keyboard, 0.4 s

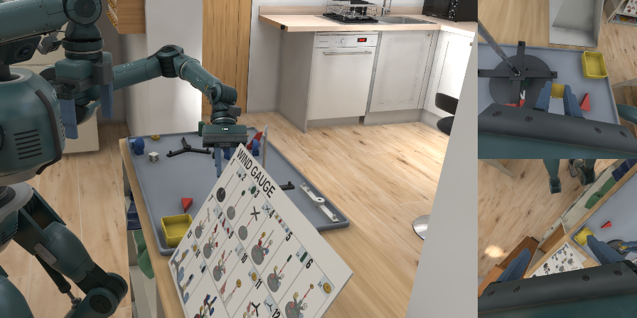R -264 310 828, 0 100 0, 28 0 96, 110. L -10 516 1053, 8 74 -67, -99 0 -12, 23. Base. Camera 1450, 2 41 91, 100 -4 0

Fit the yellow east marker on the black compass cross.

L> d89 r27 w22 q6 x23
